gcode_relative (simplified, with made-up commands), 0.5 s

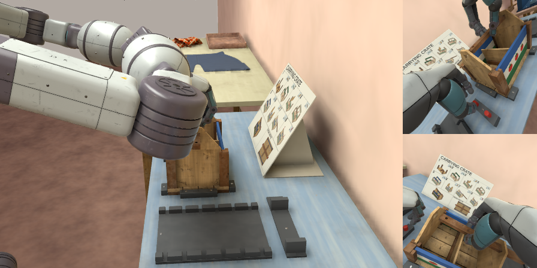R 690 104 173, 8 8 -99, 96 -27 5, 15, tips 22 41 153, 30 76 154, 6 76 155. L 721 302 84, 5 -4 -100, -71 71 -6, 24, tips 22 -36 153, 30 -80 154, 6 -80 155. Base. Camera 353 -1053 623, 27 88 -38, 95 -30 -3

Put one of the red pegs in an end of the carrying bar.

T1 G91 G1 X2.2 Y11.5 Z0.7 A0.0 B0.0 C0.6 S0.2
T2 G91 G1 X0.0 Y0.0 Z0.0 A0.0 B0.0 C0.0 S24.7
